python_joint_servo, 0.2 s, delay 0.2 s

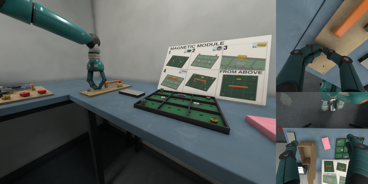R joints 144 77 -63 129 137 -101 2, 290 -150 1085, 0 0 -100, 0 100 0, 126, tips 0 -75 146, 12 74 147, -12 74 147. L joints 101 101 -87 87 -76 75 -51, 486 526 828, 0 0 -100, 53 -85 0, 5, tips 0 10 145, 12 -13 146, -12 -11 146. Torso joints 371. Base. Head 33 16. Camera 172 50 941, 81 52 -27, 54 -84 0
right.servo_j([2.515, 1.340, -1.093, 2.249, 2.386, -1.767, 0.041])
right.gripper.move(0.126)
right.move_thumb(0.000, -0.075, 0.146)
right.move_index(0.012, 0.074, 0.147)
right.move_middle(-0.012, 0.074, 0.147)
left.servo_j([1.754, 1.759, -1.510, 1.519, -1.323, 1.308, -0.883])
left.gripper.move(0.005)
left.move_thumb(0.000, 0.010, 0.145)
left.move_index(0.012, -0.013, 0.146)
left.move_middle(-0.012, -0.011, 0.146)
torso.move(0.371)
base.move(0.000, 0.000, 0.000)
head.move(0.569, 0.273)

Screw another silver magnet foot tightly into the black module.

left.servo_j([1.779, 1.773, -1.485, 1.518, -1.322, 1.359, -0.884])
left.gripper.move(0.000)
left.move_thumb(0.000, 0.004, 0.142)
left.move_index(0.012, -0.008, 0.144)
left.move_middle(-0.012, -0.005, 0.144)
head.move(0.566, 0.272)
